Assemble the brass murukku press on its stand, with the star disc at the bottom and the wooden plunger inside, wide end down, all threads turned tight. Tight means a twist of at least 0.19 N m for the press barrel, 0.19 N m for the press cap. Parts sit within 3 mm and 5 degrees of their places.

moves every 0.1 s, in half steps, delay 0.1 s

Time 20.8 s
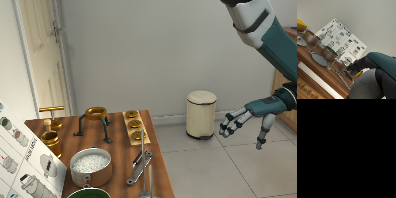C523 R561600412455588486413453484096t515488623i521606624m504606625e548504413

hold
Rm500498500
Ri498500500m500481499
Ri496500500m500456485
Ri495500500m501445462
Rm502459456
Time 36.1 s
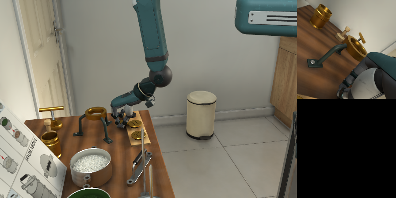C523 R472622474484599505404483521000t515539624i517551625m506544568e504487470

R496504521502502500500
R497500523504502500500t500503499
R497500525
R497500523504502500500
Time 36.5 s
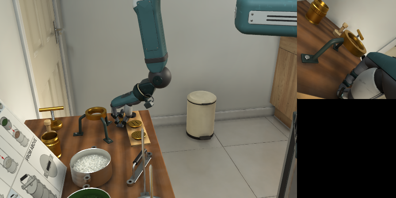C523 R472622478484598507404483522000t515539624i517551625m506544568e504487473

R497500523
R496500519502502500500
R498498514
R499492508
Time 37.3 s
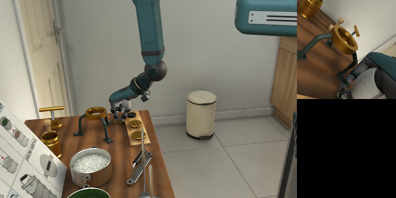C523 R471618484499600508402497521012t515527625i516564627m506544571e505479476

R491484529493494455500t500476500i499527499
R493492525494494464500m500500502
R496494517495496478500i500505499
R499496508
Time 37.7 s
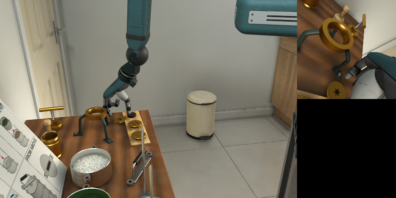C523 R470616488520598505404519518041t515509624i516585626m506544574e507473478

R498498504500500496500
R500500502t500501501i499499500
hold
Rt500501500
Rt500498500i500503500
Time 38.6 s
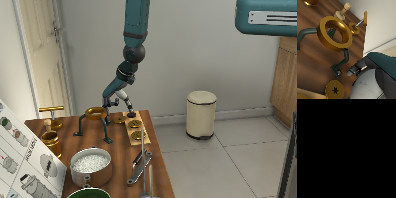C523 R470616489521598504404520518063t515494625i515600625m506544574e507473478

hold
Rt500497499
hold
hold
hold
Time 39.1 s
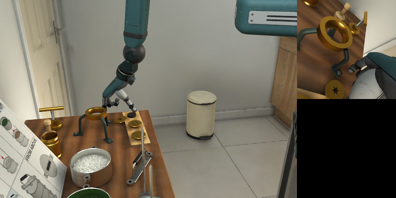C523 R470616489521598504404520518072t516487623i515606624m506544574e507473478

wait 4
Rt500509502i500492502
R500502500t500516501i500483500
Rt500517498i500484498
R500504502t500513493i500488491
R498504502500502500500t500509489
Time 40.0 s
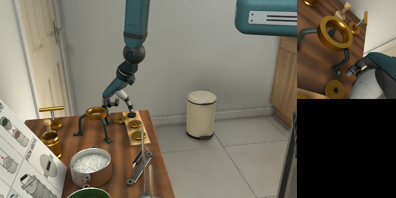C523 R470616489521598504404520518047t516504623i515588623m506544574e507473479

R498506502t499503495i499496492
R498506502t499504492i499497493
R500506502t499504497i500497498
R500506500500502500500t500502496i500499498
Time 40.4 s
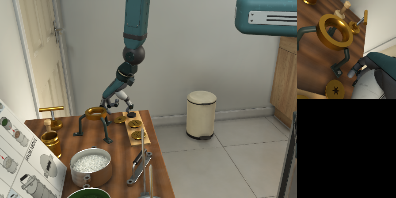C523 R470617489521598504404520518036t515512613i515581612m506544574e507474479

R500506500
R498506500
R498504502i500500499
hold
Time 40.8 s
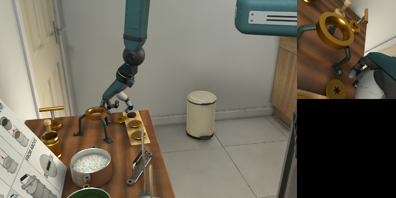C523 R470619489521598504404520519034t515513611i515581612m506544574e507476479

R500502502
R500502500
hold
hold
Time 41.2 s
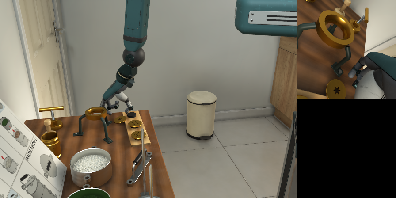C523 R470619490521598504404520519034t515513611i515580611m506544574e507476479

R500504500500502502500
R502508500500502504500
R504516500503500508500
R506522497503500512500
R506524497503500510500
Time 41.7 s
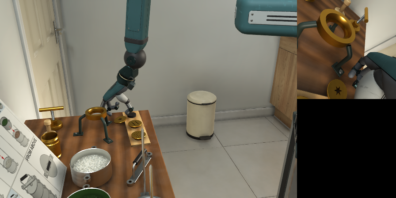C523 R470622490517598505403516520034t515513611i515581611m506544574e506479479

R504520500
R502516502
R502512502
R502510500
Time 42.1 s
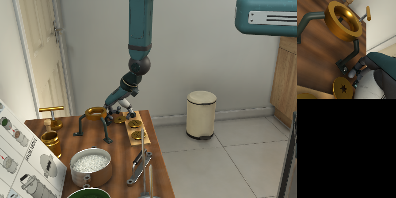C523 R471625490514599506403513520034t515513611i515580611m506544574e506483479

hold
R502506500500500500500
Rt501505496i501495497
hold
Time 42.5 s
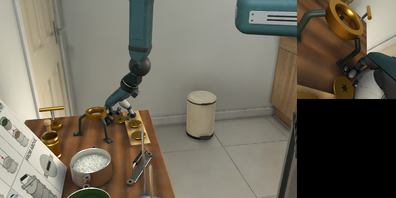C523 R471626490514599506403512520034t515513610i515580610m506544574e506483479

hold
R500502500t501505499i501495499
Rt500501500i500498500
R500500500t500503500i500496499m500500498
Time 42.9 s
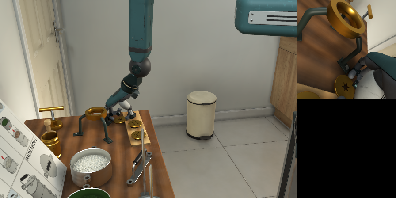C523 R471627490514599506403513520027t516518606i516576608m506544574e506484479

Rt500504499m500500497
Rt501505499i501495499m500500497
Rm500500497
Rt500505499m500500497
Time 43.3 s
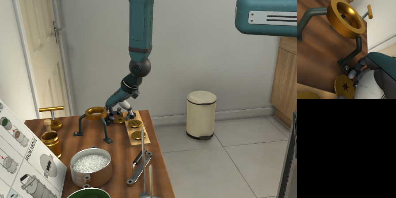C523 R471626490514599506403513520027t516518607i516576608m506544571e506484479

Rm500500497
hold
Rm500500497
R500494500
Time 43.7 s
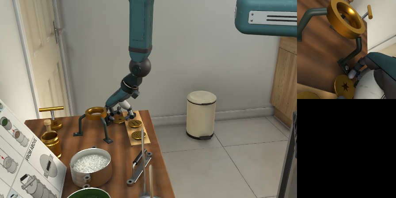C523 R471626489514599506403513520027t516518607i516576608m506544567e506484479

R500482500
R500456500m500500497
R500426500
R498398496498502504500
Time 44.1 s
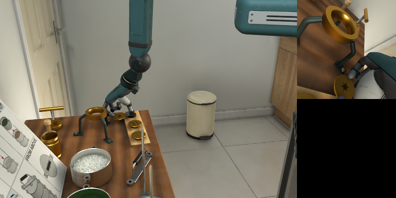C523 R471615489514599506403512520027t516518607i516576608m506544564e507475479

R493382491499506508500
R481378478497506512500
R467382462496502515500m500501499
R453408443496498515500
